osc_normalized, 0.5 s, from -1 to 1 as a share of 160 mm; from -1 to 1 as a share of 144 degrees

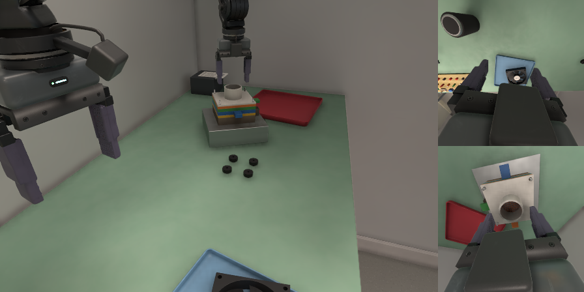R 392 -242 195, 0 0 -100, 74 67 0, 78. L 251 390 269, 0 0 -100, 0 -100 0, 94. Base. Camera -49 531 453, 47 -73 -50, -84 -54 -2

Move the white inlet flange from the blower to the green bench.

[0.002, -0.001, -0.205, 0.000, 0.000, -0.003, -0.66, 0.000, 0.000, 0.000, 0.000, 0.000, 0.000, -1.00, 0.000, 0.000, 0.000]
